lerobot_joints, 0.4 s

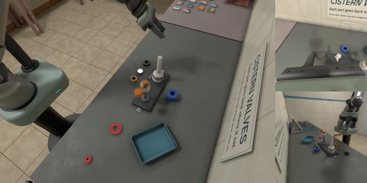R joints -82 38 -38 89 -8 22 44, 504 519 241, 66 24 -71, 34 -94 0, 42. Torso joints 526. Camera 712 -33 646, -30 46 -83, 87 49 -4
{"j1.pos": -81.7, "j2.pos": 37.8, "j3.pos": -38.3, "j4.pos": 89.2, "j5.pos": -7.8, "j6.pos": 21.8, "j7.pos": 43.9, "grip.pos": 38, "t1.pos": 526.1}

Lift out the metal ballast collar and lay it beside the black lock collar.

{"j1.pos": -85.1, "j2.pos": 47.8, "j3.pos": -38.8, "j4.pos": 81.8, "j5.pos": -6.1, "j6.pos": 22.9, "j7.pos": 50.6, "grip.pos": 29, "t1.pos": 526.1}
